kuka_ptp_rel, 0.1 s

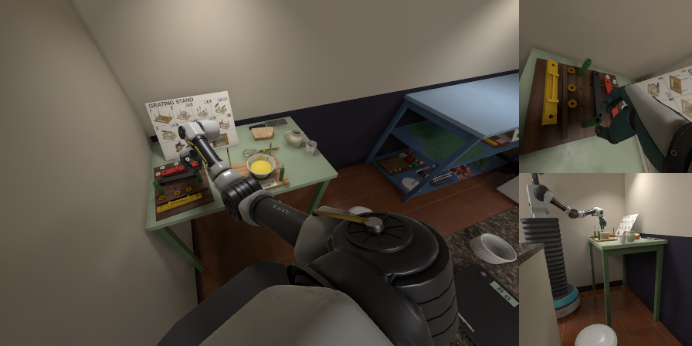R joints 51 -4 53 21 -76 -41, 662 -124 978, 0 -1 -100, 73 68 0, 32, tips 15 23 124, 24 71 125, 7 70 125, -10 40 66, -22 39 59. Torso joints 449. Base. Head -36 49. Camera 56 -49 1548, 53 -38 -75, -59 -81 0

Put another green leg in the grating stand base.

PTP_REL {A1 0.16, A2 0.01, A3 -1.72, A4 0.21, A5 1.46, A6 -0.61}
GRIP(32.5)
